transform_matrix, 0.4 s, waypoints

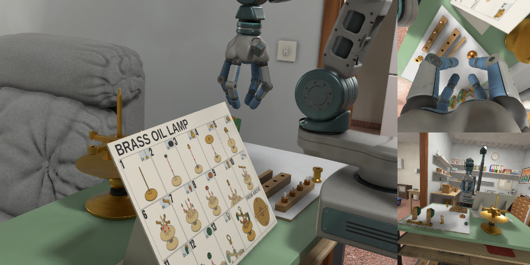R 432 -12 252, 2 1 -100, 100 -3 2, 38, tips 0 -29 158, 29 0 157, 0 28 157, -28 0 158. Base. Camera -136 1074 498, 52 -81 -26, -84 -55 4
matrix: 0.029 0.999 0.018 0.432 1.000 -0.029 0.008 -0.012 0.008 0.018 -1.000 0.252; gripper: 0.038; thumb: 0.000 -0.029 0.158; index: 0.029 0.000 0.157; middle: 0.000 0.028 0.157; ring: -0.028 0.000 0.158
base: 0.000 0.000 0.000

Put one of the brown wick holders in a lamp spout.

matrix: -0.465 0.885 -0.003 0.345 0.885 0.465 0.003 -0.009 0.004 -0.001 -1.000 0.187; middle: 0.000 0.029 0.157
